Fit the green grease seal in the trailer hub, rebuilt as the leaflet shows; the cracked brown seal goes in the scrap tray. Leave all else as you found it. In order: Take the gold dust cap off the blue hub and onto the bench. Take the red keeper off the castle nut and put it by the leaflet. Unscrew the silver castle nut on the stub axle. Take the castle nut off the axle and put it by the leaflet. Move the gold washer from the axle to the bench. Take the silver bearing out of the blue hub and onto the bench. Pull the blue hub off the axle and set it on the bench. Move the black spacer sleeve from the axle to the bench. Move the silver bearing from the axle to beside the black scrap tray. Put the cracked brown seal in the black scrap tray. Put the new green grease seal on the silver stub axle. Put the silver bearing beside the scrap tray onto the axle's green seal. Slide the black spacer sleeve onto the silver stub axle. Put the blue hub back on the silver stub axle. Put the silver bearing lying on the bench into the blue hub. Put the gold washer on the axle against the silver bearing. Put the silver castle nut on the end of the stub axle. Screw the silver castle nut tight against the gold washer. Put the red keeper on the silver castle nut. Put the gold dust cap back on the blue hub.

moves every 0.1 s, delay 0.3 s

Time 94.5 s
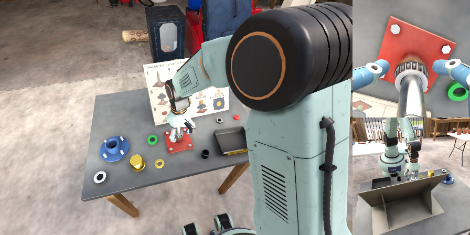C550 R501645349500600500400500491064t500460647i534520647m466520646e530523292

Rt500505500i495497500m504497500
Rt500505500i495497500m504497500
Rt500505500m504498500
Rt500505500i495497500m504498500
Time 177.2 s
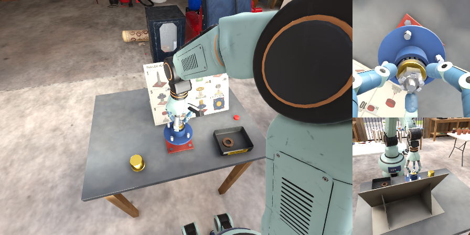C550 R501626349500600500416500446043t500471647i526515647m474515646e534517283

R500500500500482500500t500506500i495497500m504498501
Rt500506500i495497500m504498501
Rt500504500i495497500m504497500
R500500500500500500500t500500499i499499499m505496499
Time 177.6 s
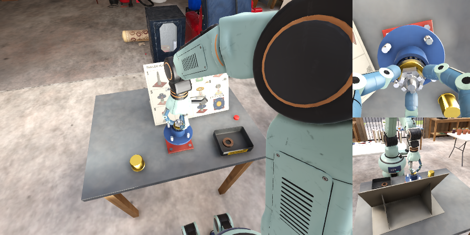C550 R501626349500600500462500407032t500478647i520512647m478513647e534517283

Rt500503499i498498499m502499499
R500500500500504500500t500515493i484490491m516491492
R500500500500523500500t500526487i471483481m528484482
R500500500500544500500i471483480m528484481
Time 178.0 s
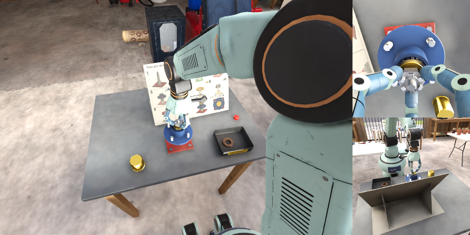C550 R501626349500600500463500407028t500478647i519511647m481511647e534517283

R500500499500553500500t500526486i469483479m528482480
R500500499500555500500t500528484i467481476m531481477
R499500500500555500500t500531481i464480472m534479473
R499500500500556500500t500532480i463479470m535479471
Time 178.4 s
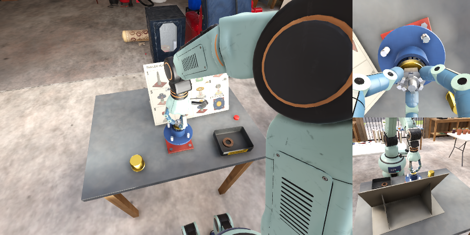C550 R501626349500600500426500432024t500481647i518510646m483511646e534517283

R499499500500556501500
R499499500500555501500
R499500500500556501500
R499499500500556500500
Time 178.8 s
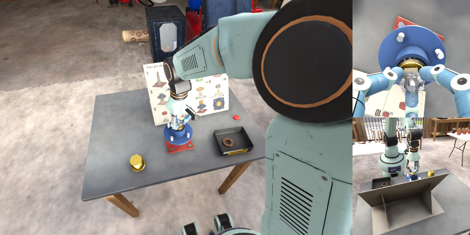C550 R501627349501600500400501509024t500481647i517510646m483511646e534517283

R499499501500555500500
R499500501500556501500
R500499501501556501500
R500499501500556500500
